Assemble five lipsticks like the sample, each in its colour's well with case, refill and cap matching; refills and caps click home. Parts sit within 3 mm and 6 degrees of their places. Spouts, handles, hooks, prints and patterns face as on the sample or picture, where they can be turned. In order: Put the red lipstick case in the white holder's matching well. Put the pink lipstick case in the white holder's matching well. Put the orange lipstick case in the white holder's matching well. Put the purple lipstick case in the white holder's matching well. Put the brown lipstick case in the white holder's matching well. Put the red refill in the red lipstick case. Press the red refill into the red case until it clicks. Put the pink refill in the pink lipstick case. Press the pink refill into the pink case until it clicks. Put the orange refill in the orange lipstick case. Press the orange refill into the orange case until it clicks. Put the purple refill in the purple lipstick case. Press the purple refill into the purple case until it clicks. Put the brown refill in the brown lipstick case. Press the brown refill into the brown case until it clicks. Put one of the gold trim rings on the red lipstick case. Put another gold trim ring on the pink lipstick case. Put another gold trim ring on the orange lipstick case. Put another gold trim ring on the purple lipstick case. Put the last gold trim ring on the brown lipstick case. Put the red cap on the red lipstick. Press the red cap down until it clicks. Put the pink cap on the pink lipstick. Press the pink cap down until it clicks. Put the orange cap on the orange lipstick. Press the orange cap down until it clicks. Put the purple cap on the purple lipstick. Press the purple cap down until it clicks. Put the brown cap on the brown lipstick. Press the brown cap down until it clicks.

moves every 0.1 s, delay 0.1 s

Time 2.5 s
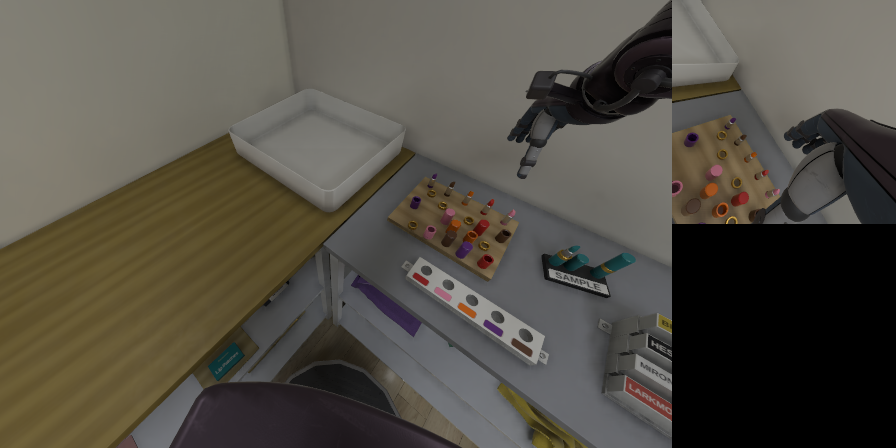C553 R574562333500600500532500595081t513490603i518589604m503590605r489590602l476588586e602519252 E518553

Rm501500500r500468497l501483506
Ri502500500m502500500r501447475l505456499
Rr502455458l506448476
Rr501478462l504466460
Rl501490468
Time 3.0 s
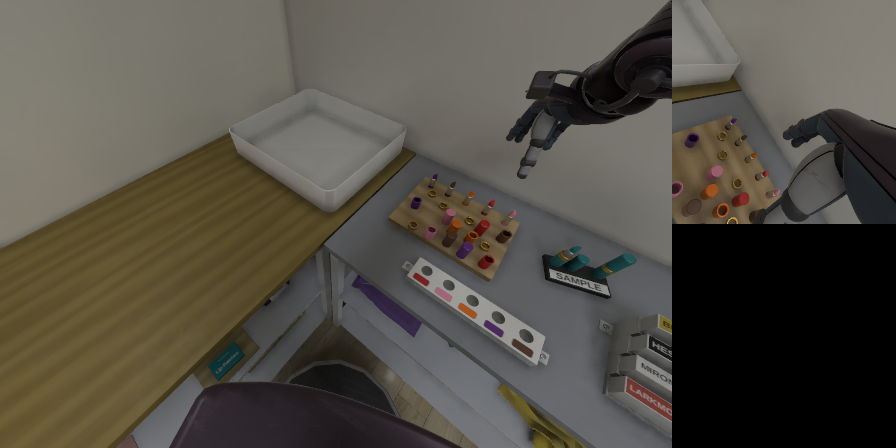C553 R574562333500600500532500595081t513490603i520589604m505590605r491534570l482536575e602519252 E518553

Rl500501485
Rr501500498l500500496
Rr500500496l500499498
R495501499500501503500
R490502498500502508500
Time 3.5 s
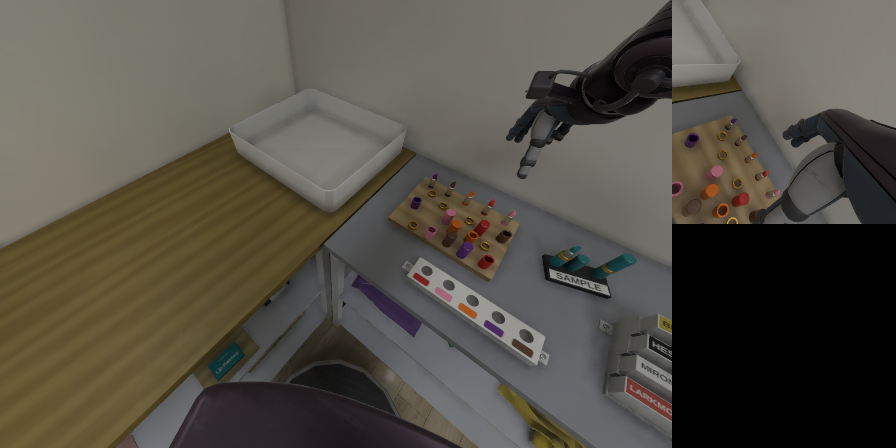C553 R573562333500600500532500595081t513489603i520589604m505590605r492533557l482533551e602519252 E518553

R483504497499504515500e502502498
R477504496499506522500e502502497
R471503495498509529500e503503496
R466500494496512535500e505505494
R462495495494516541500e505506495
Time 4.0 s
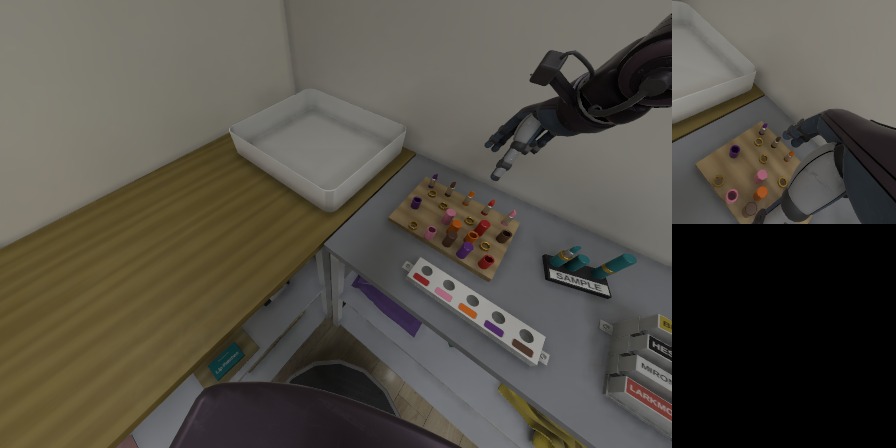C553 R562564331466594500539514591081t513489603i520589604m505590605r491533556l482532550e603520251 E518553

R460489496492519547500e506507494
R462481497489523552500e507508492
R466474500486526557500e507509491
R474467504482529560500e507509491
R484462509477532564500e507510491
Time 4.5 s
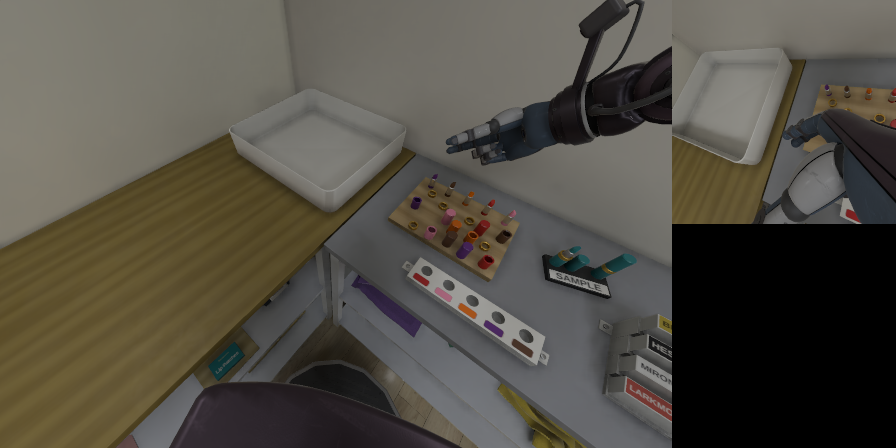C553 R543554331408536514536564568081t513489603i520589604m505590605r491533556l482532550e606523248 E518553

R497460514473534567500e507511491
R512464518470535569500e508513489
R527470521466536571500e507511489
R540482522464536572500
R549495520462537573500
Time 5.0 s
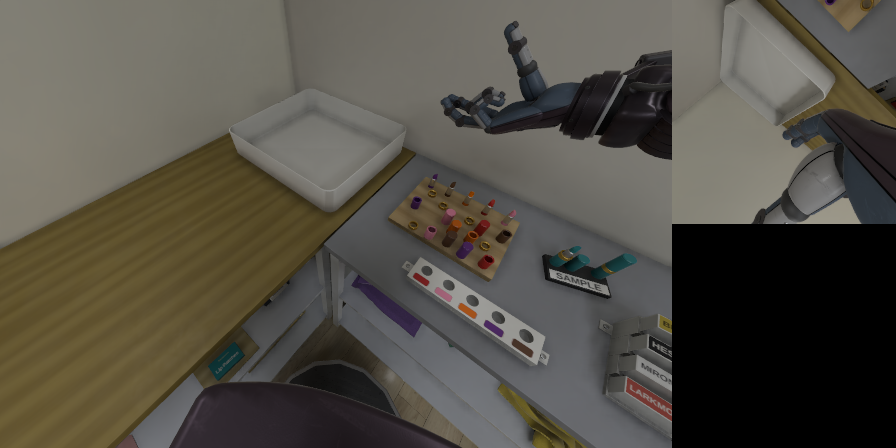C553 R549534341443458571462590523081t513489603i520589604m505590605r491533556l482532550e609528244 E518553

R553511515462536571500
R555525509462536571500
R553537502463537570500
R547546493464537566500
R541553484465537563500
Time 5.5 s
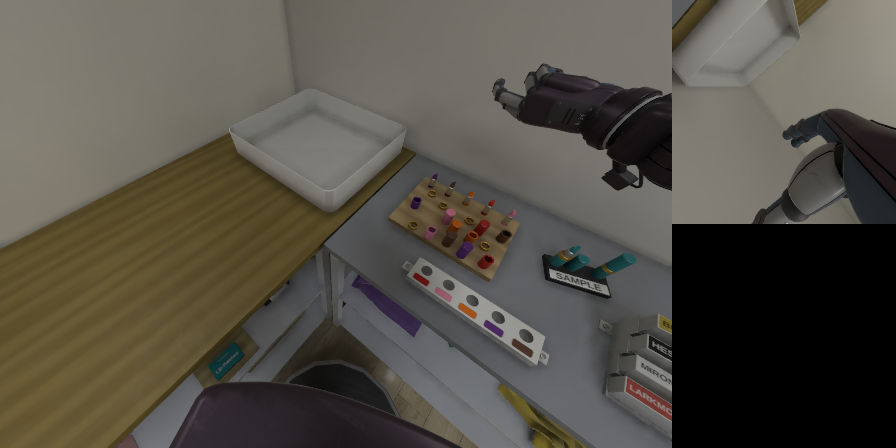C553 R578545347535505594407512534081t513489603i520589604m505590605r491533556l482532550e611532238 E518553

R531554477467537558500
R522555470468536553500
R512550467470534547500
R505543465473531540500
R500537466475529534500
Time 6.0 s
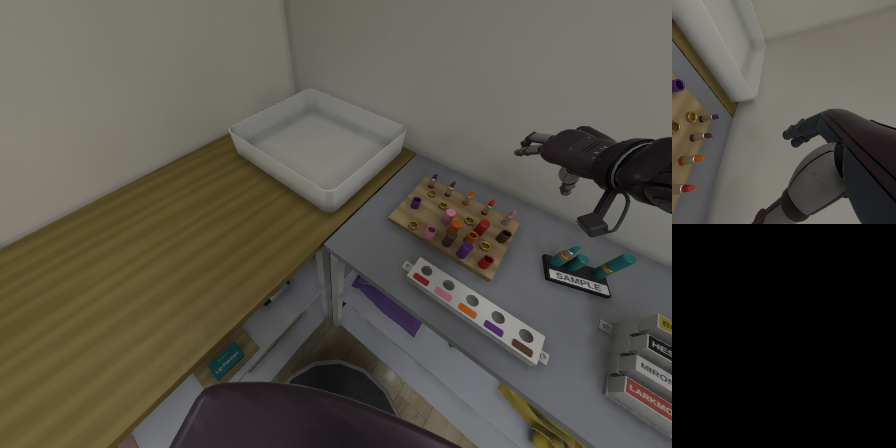C553 R591574332535583543455475586081t513489603i520589604m505590605r491533556l482532550e613536233 E518553

R496530468478525528500
R494523473481520522500
R494516478485516517500
R495511484489511512500
R496506490493507507500
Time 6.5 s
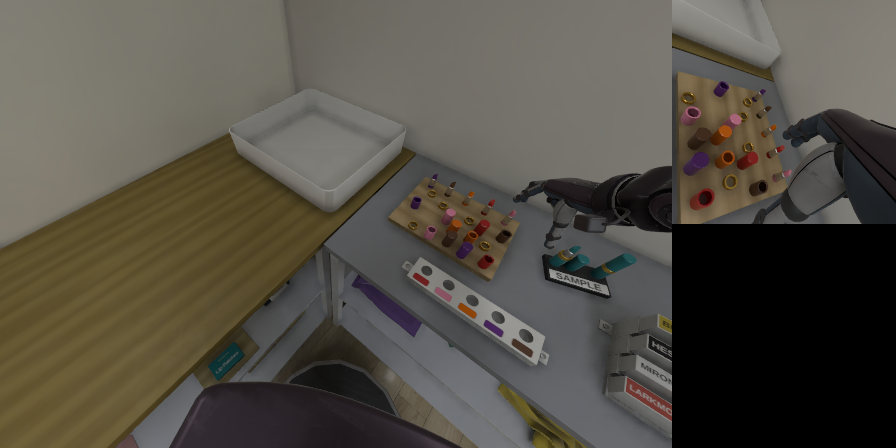C553 R589587317504600504497496600081t513489603i520589604m505590605r491533556l482532550e614539230 E518553

R497502496497503503500
hold
R499499500
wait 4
R498499500
hold
hold
hold
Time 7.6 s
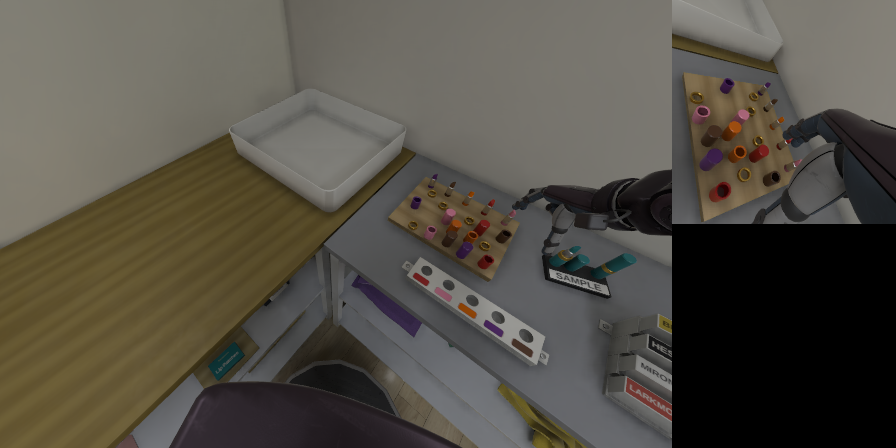C553 R588588315500600500501500600081t513489603i520589604m505590605r491533556l482532550e614539230 E518553

E493500
E471501
E439502
E409504
E394504
E400504
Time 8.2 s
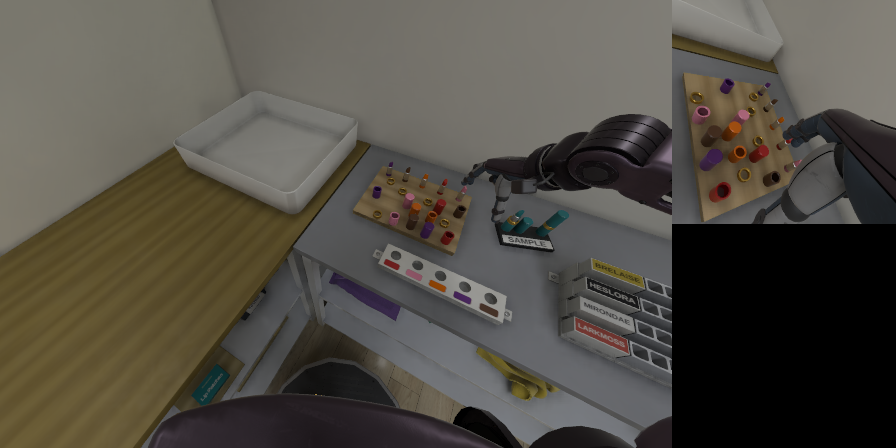C554 R564588335500600500476500597081t513489603i520589604m505590605r491533556l482532550e611539259 E504554

E427503
hold
hold
hold
hold
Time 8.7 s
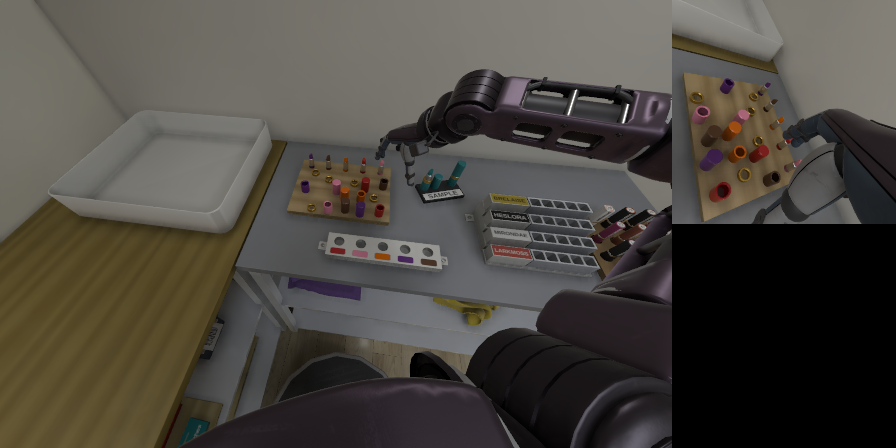C555 R530588350500600500448500585081t513489603i520589604m505590605r491533556l482532550e598539292 E486554

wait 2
R499501499t500501500i500499500m500499500
R498504499t500512501i500485501m500488500
R498510500t500511501
R497521500t500514501i500488500m500488500
R496532500t500512500i500489500m500488500
